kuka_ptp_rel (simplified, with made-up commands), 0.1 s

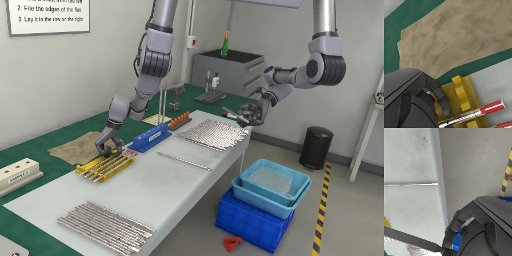R joints -33 0 111 49 -99 82, 118 -80 246, -22 98 -2, -19 -6 -98, 0, tips 15 35 109, 21 54 110, 5 45 62, -12 43 56, -28 40 51. L joints -9 8 54 -10 -46 72, 225 381 18, -26 -32 -91, -35 -85 39, 5, tips 15 -32 108, 22 -61 109, 5 -43 74, -11 -40 66, -27 -37 60. Torso joints 739. Base. Camera -940 415 646, 89 -27 -38, -24 -96 11

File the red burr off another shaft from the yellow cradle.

R: GRIP(0.2)
L: PTP_REL {A1 0.08, A2 0.00, A3 -0.06, A4 0.01, A5 -0.02, A6 -0.02}
L: GRIP(4.5)
L: SET_thumb({thumb_x -0.1, thumb_y -1.8, thumb_z 0.1})
